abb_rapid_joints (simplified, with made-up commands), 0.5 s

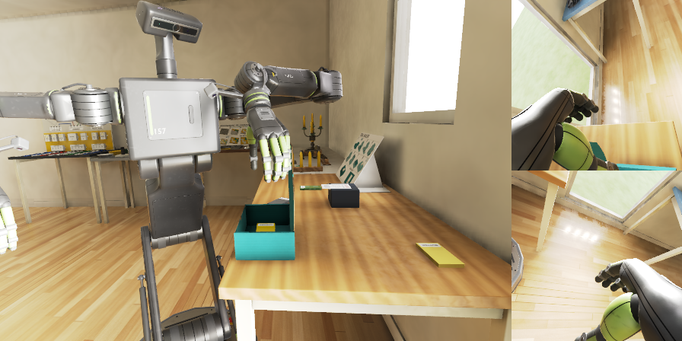R joints 77 111 -95 129 93 -50 -21, 262 -399 150, -16 -10 -98, 80 57 -19, 83, tips 15 -3 125, 21 96 126, 4 96 125, -13 96 122, -27 97 106. L joints 97 47 -91 126 67 -83 78, 427 131 254, -11 0 -99, -99 6 11, 80, tips 15 0 125, 21 -95 126, 4 -95 125, -13 -96 122, -27 -94 107. Torso joints 445. Base. Camera 954 -113 360, -90 39 -18, 41 91 -4
T_ROB_R: MoveAbsJ [77.3,111.5,-94.6,129.4,93.1,-49.6,-21.1], v10, fine, tool0;
T_ROB_R: g_MoveTo 83.4;
T_ROB_R: Set_thumb [14.9,-2.8,124.8];
T_ROB_R: Set_index [20.9,95.6,125.8];
T_ROB_R: Set_middle [4.3,95.6,125.4];
T_ROB_R: Set_ring [-12.6,96.5,121.7];
T_ROB_R: Set_little [-27.3,97.1,106.0];
T_ROB_L: MoveAbsJ [97.3,46.8,-90.7,125.9,66.7,-83.4,77.6], v10, fine, tool0;
T_ROB_L: g_MoveTo 79.5;
T_ROB_L: Set_thumb [14.9,-0.4,124.7];
T_ROB_L: Set_index [20.6,-94.6,125.8];
T_ROB_L: Set_middle [3.8,-95.3,125.3];
T_ROB_L: Set_ring [-12.6,-96.4,121.6];
T_ROB_L: Set_little [-27.0,-94.4,107.2];
Set_torso [444.9];
Set_base [0.0,0.0,0.0];

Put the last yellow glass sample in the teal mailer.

T_ROB_R: MoveAbsJ [77.3,111.5,-94.5,129.4,93.1,-49.8,-21.1], v10, fine, tool0;
T_ROB_R: g_MoveTo 83.3;
T_ROB_R: Set_thumb [15.0,-2.1,124.8];
T_ROB_R: Set_index [20.8,95.7,125.5];
T_ROB_R: Set_ring [-12.3,96.1,121.6];
T_ROB_R: Set_little [-27.4,96.6,106.2];
T_ROB_L: MoveAbsJ [96.4,52.7,-91.1,111.8,64.2,-81.7,72.8], v300, fine, tool0;
T_ROB_L: g_MoveTo 83.2;
T_ROB_L: Set_thumb [14.9,2.2,124.7];
T_ROB_L: Set_index [20.6,-95.9,125.3];
T_ROB_L: Set_middle [4.8,-96.0,125.3];
T_ROB_L: Set_ring [-12.6,-96.2,121.6];
T_ROB_L: Set_little [-27.8,-97.3,105.7];
Set_base [0.1,0.0,0.0];
